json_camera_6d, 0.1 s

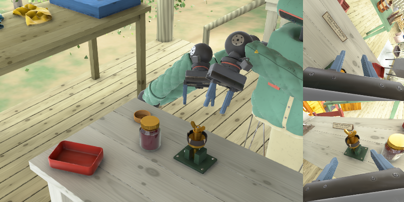R 174 2 1383, -11 90 -43, -99 -6 11, 91. L 194 16 1143, -38 91 -13, -91 -40 -13, 45. Camera 902, 0 -85 -53
{"right": {"position": [0.174, 0.002, 1.383], "rotation": [-0.069, -0.441, -0.895, -0.992, -0.065, 0.108], "gripper": 0.091}, "left": {"position": [0.194, 0.016, 1.143], "rotation": [0.168, -0.069, -0.983, -0.908, -0.399, -0.127], "gripper": 0.045}}

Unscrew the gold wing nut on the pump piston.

{"right": {"position": [0.174, 0.002, 1.383], "rotation": [-0.070, -0.441, -0.895, -0.992, -0.064, 0.109], "gripper": 0.091}, "left": {"position": [0.183, 0.008, 1.161], "rotation": [0.251, 0.034, -0.967, -0.919, -0.306, -0.249], "gripper": 0.045}}
